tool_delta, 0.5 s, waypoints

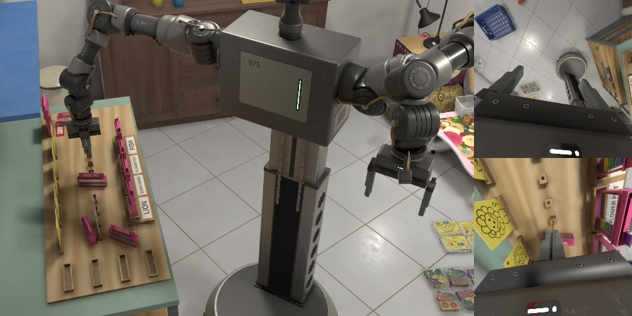R -512 1313 1677, 0 100 1, 96 0 26, 2. L 363 867 948, 0 100 0, -87 0 49, 110. Base. Camera 1439, 1 62 78, 100 -2 0

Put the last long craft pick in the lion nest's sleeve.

R486509423500500500502 L500500500 B500500500
